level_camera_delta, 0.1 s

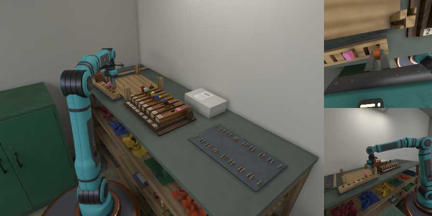R -358 640 1405, 3 100 -1, 62 -3 -78, 14. Base. Camera 1610, 0 51 86, 100 1 0

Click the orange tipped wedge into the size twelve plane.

R507498491517500514486 B500500500
